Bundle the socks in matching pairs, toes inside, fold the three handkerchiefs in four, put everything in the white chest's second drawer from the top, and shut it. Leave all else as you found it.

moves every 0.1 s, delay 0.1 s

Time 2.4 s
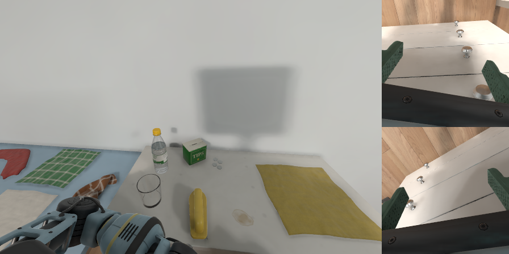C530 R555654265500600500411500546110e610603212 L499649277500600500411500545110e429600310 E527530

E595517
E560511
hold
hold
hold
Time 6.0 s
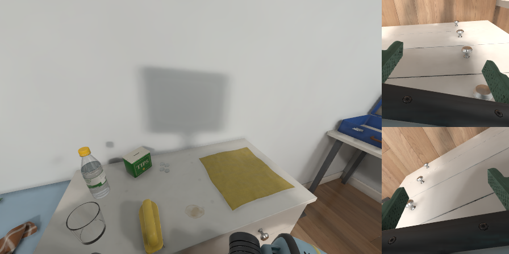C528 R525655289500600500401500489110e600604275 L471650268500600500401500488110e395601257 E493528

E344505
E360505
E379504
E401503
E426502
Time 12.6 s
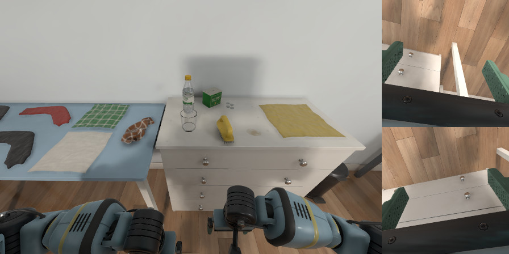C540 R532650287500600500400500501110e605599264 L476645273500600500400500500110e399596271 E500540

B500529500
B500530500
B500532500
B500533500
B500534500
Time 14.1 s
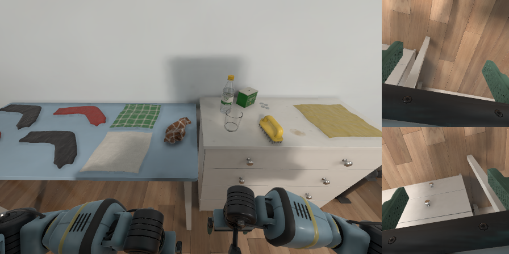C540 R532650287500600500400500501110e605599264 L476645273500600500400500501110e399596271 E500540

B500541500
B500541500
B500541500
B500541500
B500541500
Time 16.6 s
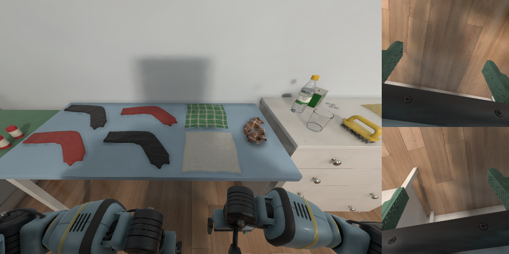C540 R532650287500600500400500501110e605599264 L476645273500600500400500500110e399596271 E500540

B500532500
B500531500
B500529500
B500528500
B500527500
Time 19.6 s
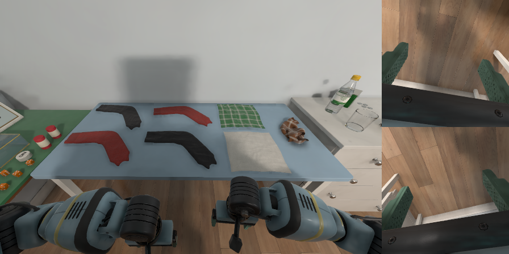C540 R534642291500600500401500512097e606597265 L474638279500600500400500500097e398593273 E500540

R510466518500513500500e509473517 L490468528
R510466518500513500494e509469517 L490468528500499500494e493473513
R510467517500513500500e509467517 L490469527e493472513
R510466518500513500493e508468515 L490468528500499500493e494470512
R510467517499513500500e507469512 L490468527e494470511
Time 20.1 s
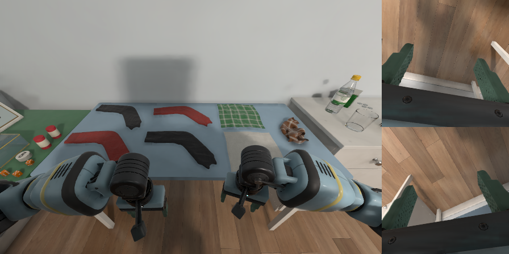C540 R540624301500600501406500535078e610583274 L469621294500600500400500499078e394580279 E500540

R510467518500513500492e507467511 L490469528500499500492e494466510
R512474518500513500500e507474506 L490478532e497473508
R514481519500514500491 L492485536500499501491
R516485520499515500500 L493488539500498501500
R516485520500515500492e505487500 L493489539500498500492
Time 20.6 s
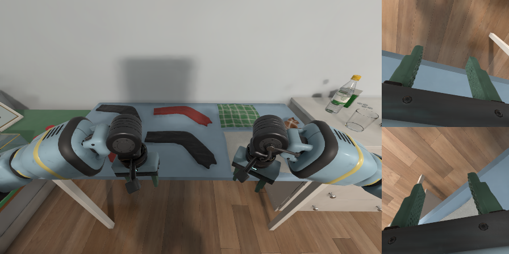C540 R546609311500600500419500558060e614569278 L464608311500600500400500497060e392566284 E500540

R516485519500514500500e505485500 L492489539
R514486518500513500500 L493489536500499500500
R509491511500509500500 L496493523
hold
L500500500501500500500
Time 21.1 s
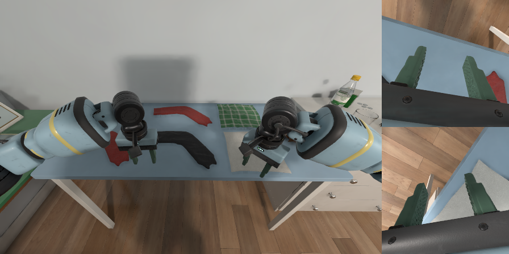C540 R553603319500600500433500574052e616564278 L461603327500600499400500494052e396562288 E500540

hold
hold
B505502500
B514505500
B525509499
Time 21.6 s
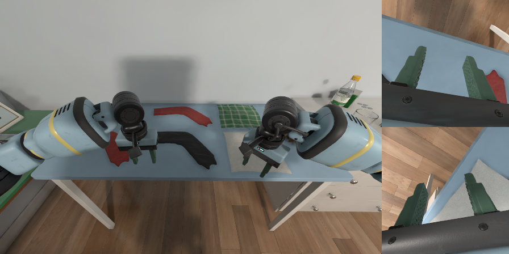C540 R553603319500600500433500574052e616564278 L461603328500600500400500494052e396562288 E500540

B535512499
B543515499
B550517499
R500500501 B556519499
B561521499
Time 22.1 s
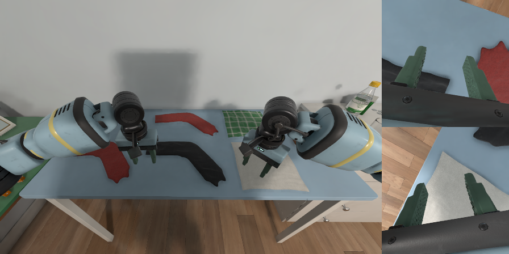C540 R553603319500600500433500574052e617564275 L461603328500600500400500494052e397562285 E500540

L499501502 B563522499
B564523499
B563522499
B560521498
B557520498
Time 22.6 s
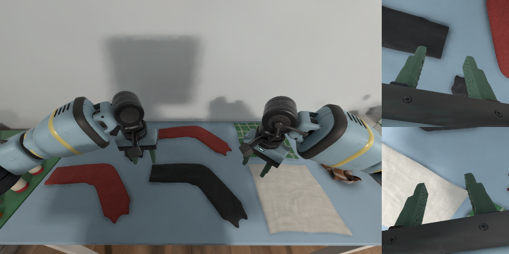C540 R553603319500600500433500574052e617564274 L461603327500600500400500494052e397562284 E500540

B552518499
B544515500
B536512499
B526509499
B517506500
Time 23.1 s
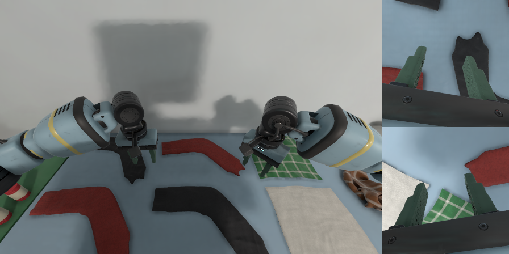C540 R553603319500600500433500574052e617564276 L461603327500600500400500494052e396562285 E500540

hold
hold
hold
hold
hold
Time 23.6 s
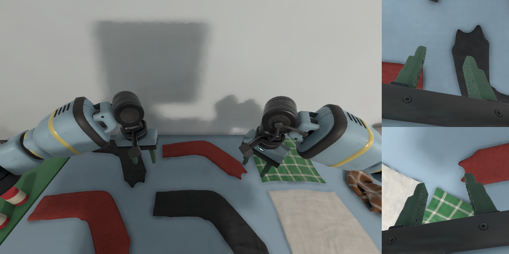C540 R553603319500600500433500574052e616564279 L461603327500600500400500494052e396562288 E500540

hold
hold
hold
R496508510 L507508518502500500500
R492517520 L514517537504500500500
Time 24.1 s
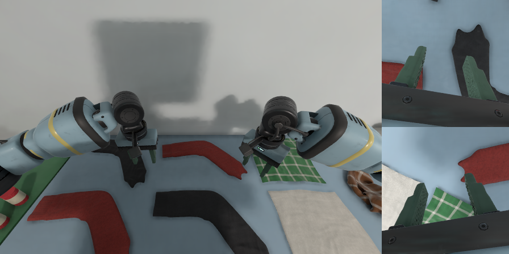C540 R553604319500600500433500574052e616564278 L461603328500600500400500494052e396562288 E500540

R491522524 L518522545505499501500
R492521524500499500500 L518521546505499501500
R491520523 L518520545505500500500
R491520523 L517520545506500500500
R491520523 L517521545506499500500e540499511
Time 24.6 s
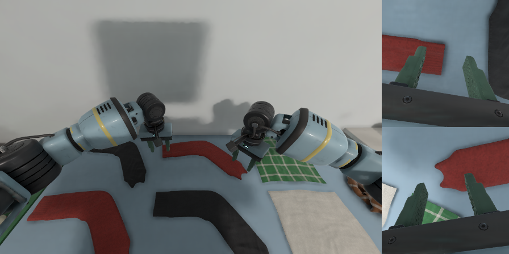C540 R548615332500600499432501573052e608567283 L470614352500600508400500494052e412565294 E500540

R491520522501500500500 L516521542505499500500
R495520513 L510519527504500500500
R498520505 L504520510
R500519500 L500520502
R500518499 L500519500
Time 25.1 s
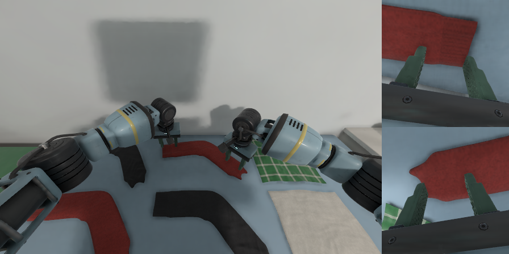C540 R546626339500600500432500573052e601571286 L476625365499599514400500493052e428566297 E500540

R500512500 L500513500
R500505500
hold
hold
hold
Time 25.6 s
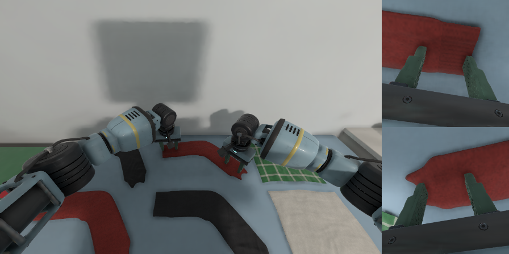C540 R546630339500600500432500573052e600573285 L476630365499599514400500493052e429569297 E500540

R500501500 L500501500
R500503500 L500503500
R500504500 L500504501
R500503500 L500503501
R500503500 L500503501
R500503500 L500503500
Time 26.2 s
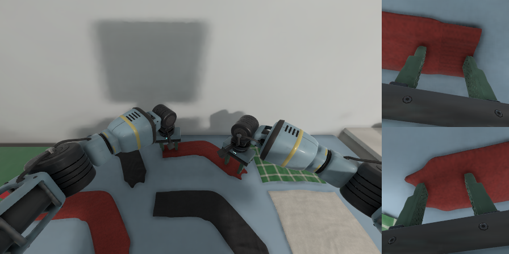C540 R546631339500600500432500573052e600574285 L476631366499599514400500493052e430569297 E500540

R500504500 L500504500
R500504500 L500503501
R500504500 L500503501
R500503501 L500504500
hold
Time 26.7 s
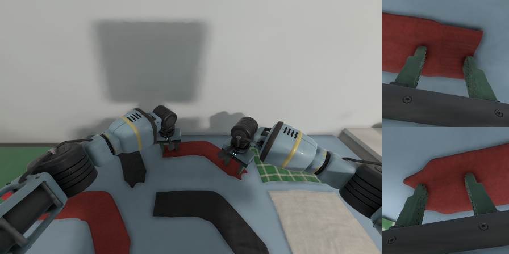C540 R546633339500600500432500573052e600575285 L476632366499599514400500493052e430570297 E500540

R500502500
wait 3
R500503500
hold
hold
R500503500500500500493 L500503500500500500493
hold
R500504500 L499504500
hold
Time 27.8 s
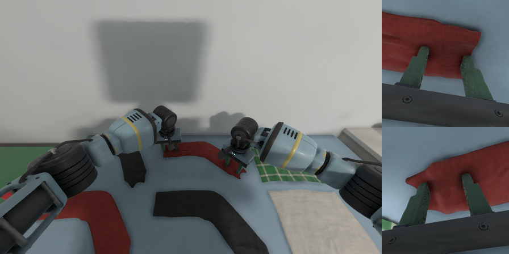C540 R546633339500600501432499573045e600575285 L476632366499599515400500493045e430570297 E500540

R500504500499500500494 L499504500499500500494
hold
hold
L500503501
R500503500
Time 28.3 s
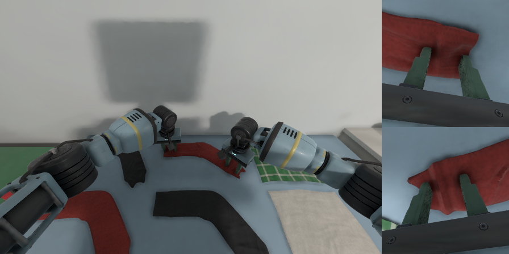C540 R546633340500600500432500573039e600575285 L476632366499599514400500493039e431570297 E500540

hold
R500504500 L500504500
hold
hold
hold
hold
hold
hold
hold
hold
hold
L500503500
hold
L500504501
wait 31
R500505500500500500493 L500503500500500500493
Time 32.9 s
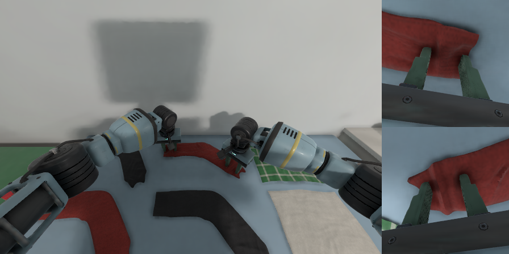C540 R546633340500600500432500573039e600575285 L476632366499599514400500493039e431570297 E500540

L500504500
R501504499
R501504499
R501504499499500500494 L499504500500500500493
hold
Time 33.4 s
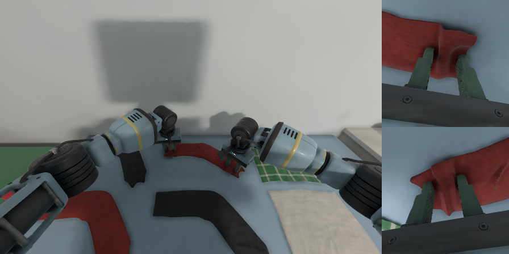C540 R546633340500600501432499573032e600575285 L476632366499599514400500493032e431570297 E500540

R500504500499500499497
hold
R501504500500500500496 L499504500500499500494
hold
R501504499499500500497 L499504500500500500497
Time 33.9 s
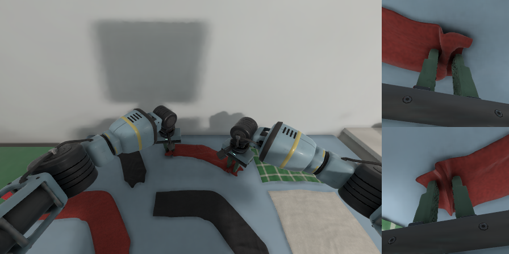C540 R545633340500600501432499573020e600575285 L476632366499599514400500493020e431570297 E500540

L499504500499500500490
R501504499499500499496 L499504501499500500496
hold
R501505500500500500497
hold
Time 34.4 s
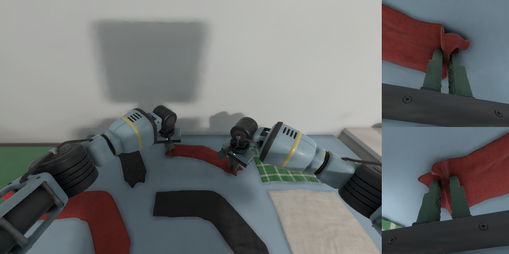C540 R546633340500600500432500573014e600575285 L476632366499599514400500493010e431570297 E500540

R501504499499501500497 L500504500500500500497
hold
R501504499499500499500
R501505499 L498504500500500501503
R501505500499500499495 L498504500500500501495
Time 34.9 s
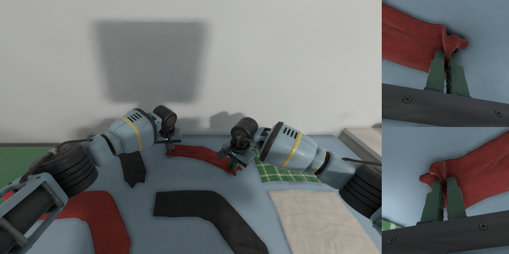C540 R545633340500600501432499573007e600575285 L476632366500599514400501493005e431570297 E500540

R501504499
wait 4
R501505499
hold
hold
hold
R498493503 L503493501
R495481506 L508482501
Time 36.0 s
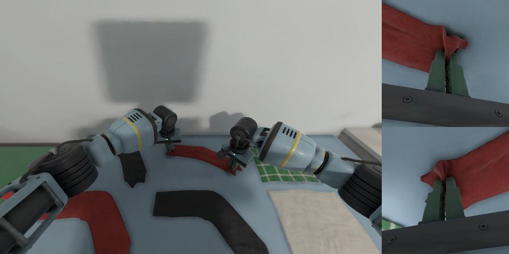C540 R545633340500600500432500573004e600575286 L476632366499599514400500493004e431570297 E500540

R493472508 L511474501500499500500
R493471506 L510474498
R492470501 L504472496
R491470496 L497471494
R491470493 L493470492
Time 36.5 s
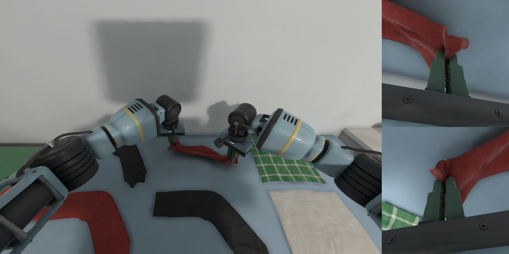C540 R542620342500600500432500573004e597569289 L480620365499599514400500493004e431565298 E500540

R491469492 L492469491
R491469492 L493469491e485485501
R489471491e498483505 L491471491
R481481487e494483506 L483481488498501500500
R471491484500501500500e488491507 L473492485497501500500
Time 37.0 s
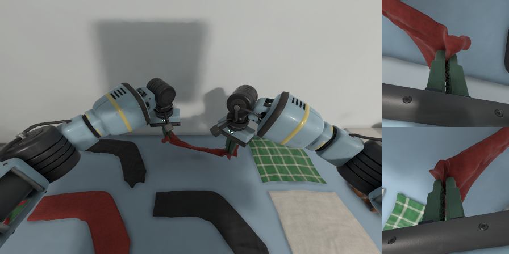C540 R537603338500600500432500573004e596561291 L476603361499599514400500493004e423558298 E500540

R466496482 L468497484497501500500
R466497481499501500500e482495507 L468498484496501499500
R467496481e482489507 L469496484496501500500
R466497481500502501500e480492507 L468496484496501500500
R467497481 L468497484497502500500
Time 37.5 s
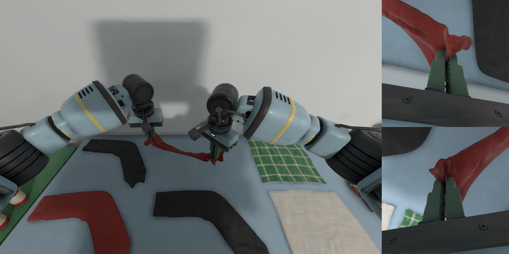C540 R520600329500600499433501574004e587557295 L460600352499600509400500495004e407558294 E500540

R467496481500501500500 L468496484497501500500
R467496481500501500500 L469497484496501500500
R466497481500502500500e474492505 L468497483496501500500
R466497482e474486505 L468496484497501500500
R469496483500501500500e475489504 L470496485497501500500
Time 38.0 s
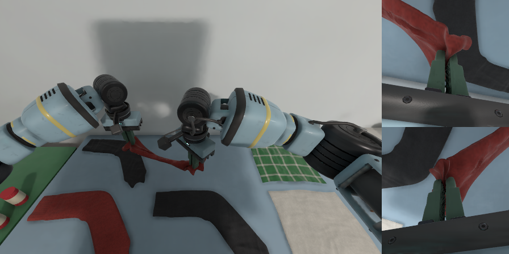C540 R502598318500600500435500576004e574555298 L443598344499600503400500497004e392558286 E500540

R481498489 L482498491
L494499497499501500500
hold
hold
hold
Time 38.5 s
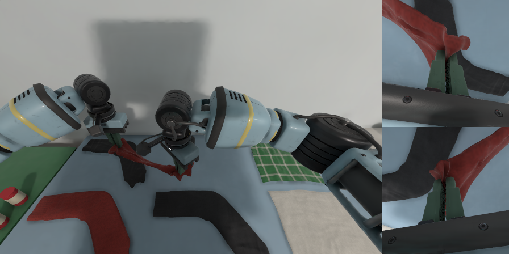C540 R493597314500600500436500577004e567551299 L435596340500600500400500499004e386558282 E500540

hold
hold
R500500500
hold
hold
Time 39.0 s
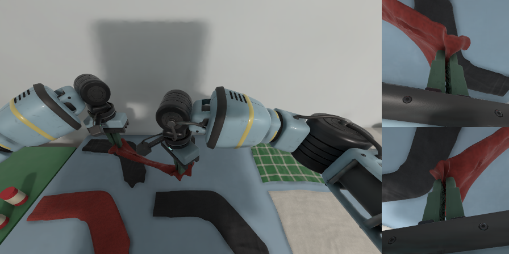C540 R493597314500600500436500577004e567552299 L435596340499600500400499499004e386558282 E500540

B498504500
B495510500
R499500499 B492516500
B490522501
B488526501
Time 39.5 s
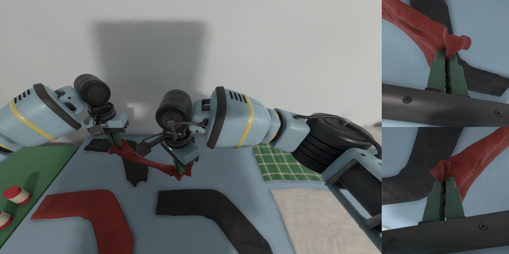C540 R493597314500600499436500577004e567552299 L435596340499600500400499499004e386558282 E500540

B486530500
B484533500
B483535501
B483536501
B483536500
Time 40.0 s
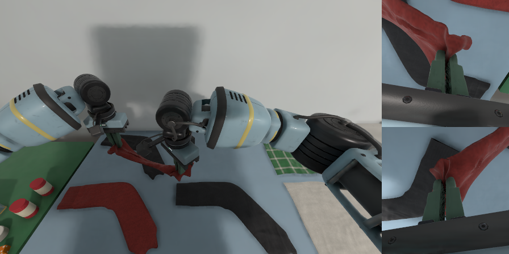C540 R493597314500600500436500577004e567552299 L435596340499600500400499499004e386558282 E500540

B483535500
B485533501
B486530501
B488526500
B489522500
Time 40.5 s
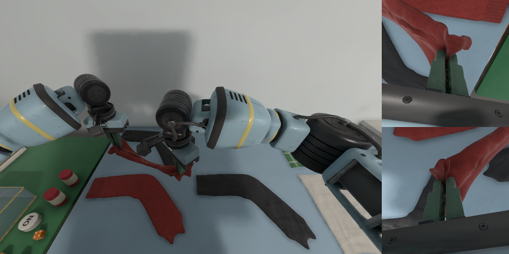C540 R493597314500600500436500577004e568552299 L435596340500600500400500499004e386558282 E500540

B492517500
B495511501
B498506500
hold
hold
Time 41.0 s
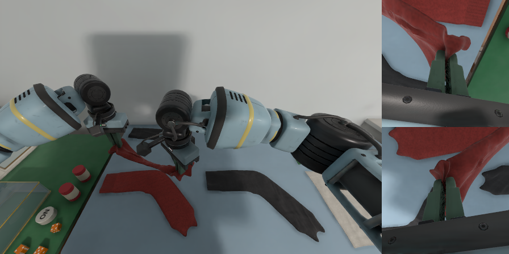C540 R493597314500600500436500577004e568552299 L435596340500600500400500499004e387558282 E500540

hold
hold
hold
hold
hold
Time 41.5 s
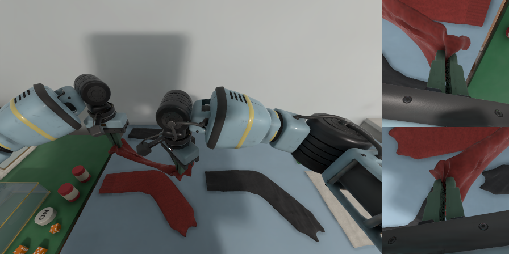C540 R493597314500600500436500577004e568552299 L435596340499600500400499499004e386558282 E500540

hold
R499506499 L500506499
R499513498 L500512498
R499516497 L500516497
R499515497 L500516497
R499515497 L500515497500501499500
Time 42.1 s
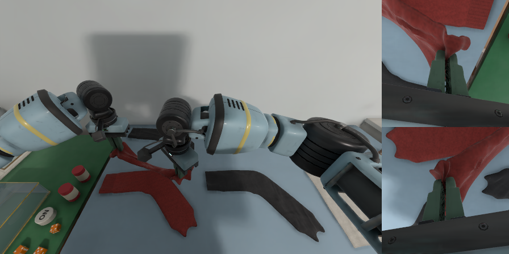C540 R493602313500600500436500577004e567554299 L435602339499600500400499499004e386560281 E500540

R499515497500501500500 L500514497
R497514494 L498513494
R496512491 L496512491
R495511489 L495512489
R495511489 L495512489
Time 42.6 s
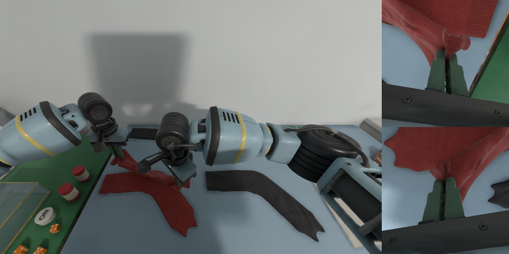C540 R491609309500600500437500577004e567558299 L433609336500600500400500499004e383563278 E500540

R495512489 L495512489
R496512490 L496511490
R496512491 L496512491
R497513492 L496513491
R497513492 L497513492
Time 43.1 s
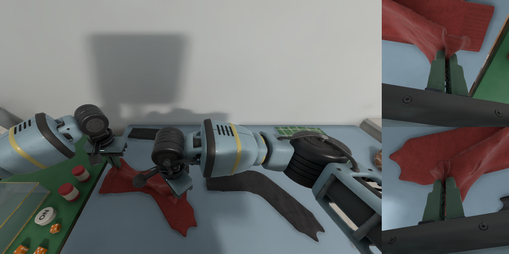C540 R489616304500600499437501577004e565562298 L431615330500600500400500499004e379566274 E500540

R497513493 L497514493
R497514493 L497514493
R497514493 L497514492
R497514494 L497514493
R497516494 L497515495
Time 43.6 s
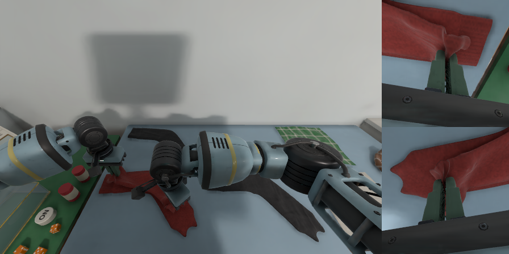C540 R487623300500600500437500577004e564566297 L429623326500600500400500499004e377568270 E500540

R498516495 L498516495e498502496
R498515496 L498515496
R499509497 L499509497
hold
R500500500 L500500500
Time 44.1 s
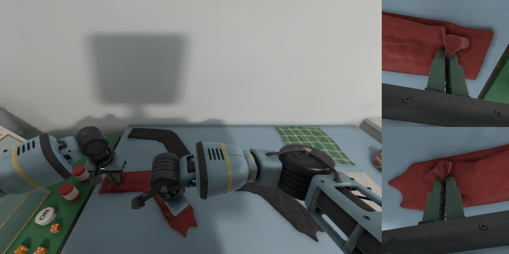C540 R486630298500600499437501577004e562570296 L428630324500600500400500499004e376570268 E500540

hold
R500500500500500500510 L500500500500500500510
R501500499501500500506 L498500500500500500507
R503500497501500500507 L496501500500500500508
R504501496 L495501500
R504501496500500500519 L494500500500500500516
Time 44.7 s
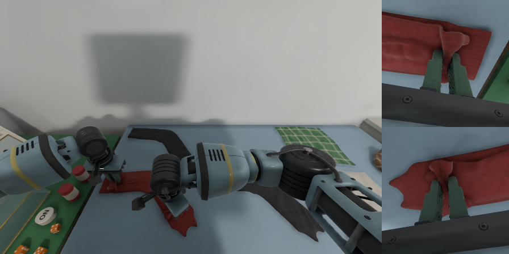C540 R487630298500600500437500577012e563570296 L428630324500600500400500499014e375570267 E500540

R503501495 L494500500
R503500495500500500510 L494501500500500500511
R504500496 L494501500
R504501496500500500510 L494500500500500500510
R504501496 L495500500
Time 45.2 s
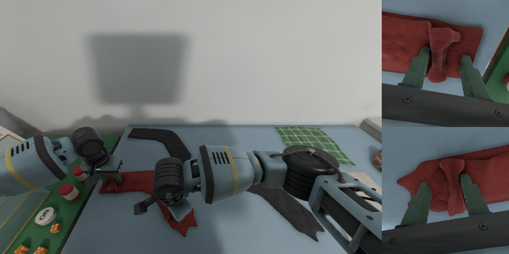C540 R489630295500600501437500577041e565571296 L424630324500600500400500499042e374570266 E500540

R503501496500500500510 L495501500500500500510
R503501496 L494501500
R503501496 L494501500
R502500497 L496500500
R501499499 L499499500
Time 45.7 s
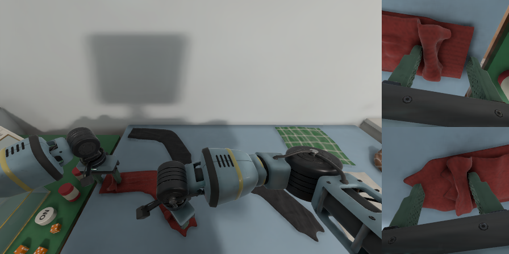C540 R490631293500600501437500577062e567571295 L422630324500600500400500499062e373570264 E500540

R501492500 L500492500
R500485500 L500484500
R500481500 L500481500
R503480500 L500481500
R519479500 L497480496
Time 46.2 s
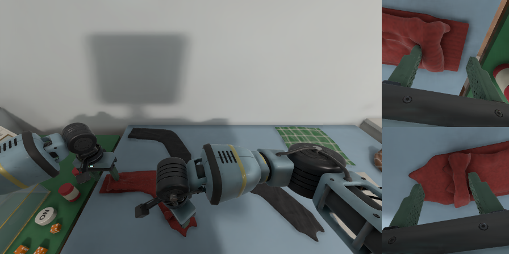C540 R491626293500600501437500577062e567569296 L421625324500600500400500499062e372568264 E500540

R537479499 L494479492
R547478500 L492478489
R547479499 L492479489
R546478499 L491479489
R543480499 L492480491
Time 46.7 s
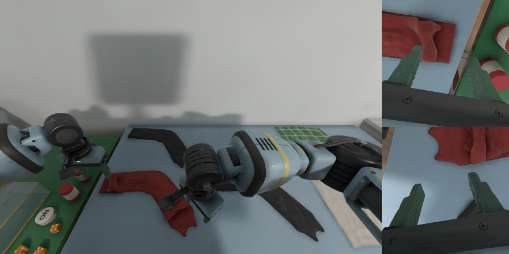C540 R509614292500600501437499577062e585562295 L418614320500600500400500499062e368563261 E500540

R527488500 L495488494
R510496500 L499496498
hold
hold
hold
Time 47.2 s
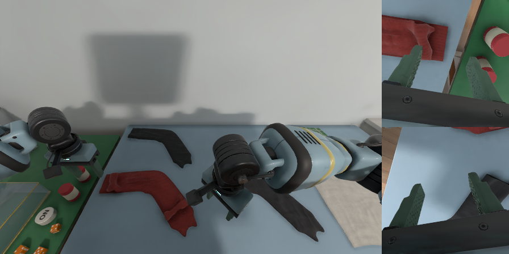C540 R521608292500600501437499577062e597559291 L416608317500600500400500499062e366561258 E500540

hold
hold
hold
hold
R517499506500499500500 L518501495500506500503e504499508
R535498512500497500496 L535502490500512500506
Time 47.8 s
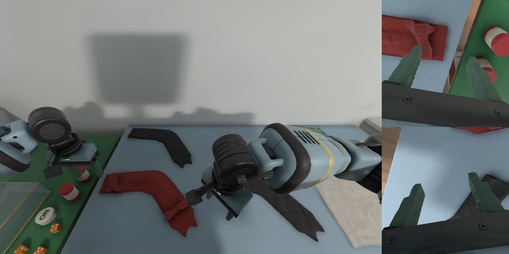C540 R521608292500600501436500577062e597559291 L416608317500600500400500500062e366561259 E500540

R544498515 L544501488500514501500
R543497515500497500500 L543501488500514501500
R541497514499497500500 L541503488500515500500
R540498514499498500496 L541503488500514499505
R541498514500498500500e529492474 L542503488499514500500
